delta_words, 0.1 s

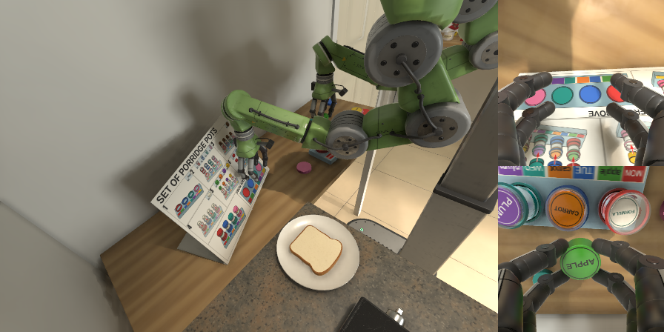R 215 534 835, 0 100 1, -71 1 -70, 23, tips 19 -20 145, 18 19 146, -18 19 146, -18 -20 146. L -73 560 590, 6 100 -3, -43 0 -90, 60, tips 19 38 146, 18 -38 146, -18 -37 146, -18 38 146. Base. Camera 673, -12 67 74, 98 17 0

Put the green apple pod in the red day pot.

R left 11 down 1 near 50 tipnear 1 close 15t499508497i500488496m500489496r500513496 L right 0 open 1t500500500i500500500m500500500r500500500 B500500500
